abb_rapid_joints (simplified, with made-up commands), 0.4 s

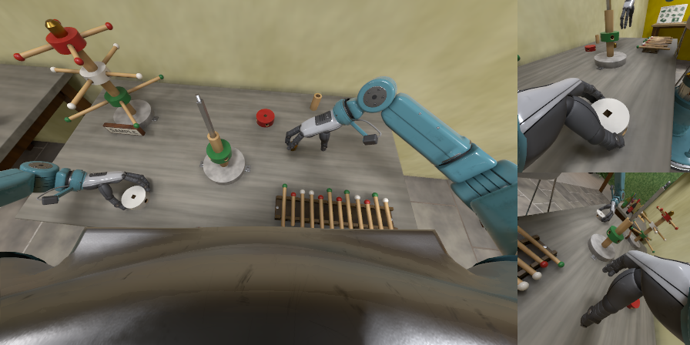R joints 46 44 -49 105 82 -71 -42, 428 -150 132, -1 0 -100, 8 100 0, 94, tips 15 -8 124, 21 100 126, 4 102 125. L joints 37 74 -78 66 154 -64 -80, 293 429 21, -40 -43 -81, -73 68 0, 75, tips 15 -1 124, 21 -91 125, 4 -91 125. Torso joints 325. Base. Head 0 65. Camera 122 0 598, 42 0 -91, 1 -100 0
T_ROB_R: MoveAbsJ [46.2,44.1,-48.8,104.8,82.1,-71.1,-42.0], v10, fine, tool0;
T_ROB_R: g_MoveTo 93.7;
T_ROB_R: Set_thumb [14.7,-7.7,124.3];
T_ROB_R: Set_index [21.0,100.1,126.0];
T_ROB_R: Set_middle [3.7,101.9,125.1];
T_ROB_L: MoveAbsJ [37.2,73.9,-77.6,65.6,154.0,-63.9,-80.2], v10, fine, tool0;
T_ROB_L: g_MoveTo 75.1;
T_ROB_L: Set_thumb [15.3,-0.7,124.4];
T_ROB_L: Set_index [21.1,-90.9,125.2];
T_ROB_L: Set_middle [3.9,-90.6,125.3];
Set_torso [324.9];
Set_base [0.0,0.0,0.0];
Set_head [0.4,65.3];

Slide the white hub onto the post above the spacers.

T_ROB_R: g_MoveTo 94.3;
T_ROB_R: Set_thumb [14.7,-8.1,124.6];
T_ROB_R: Set_index [21.1,102.0,125.4];
T_ROB_R: Set_middle [3.7,102.1,125.1];
T_ROB_L: g_MoveTo 55.5;
T_ROB_L: Set_thumb [17.3,-37.2,121.7];
T_ROB_L: Set_index [20.2,-67.7,123.8];
T_ROB_L: Set_middle [3.9,-77.6,123.4];
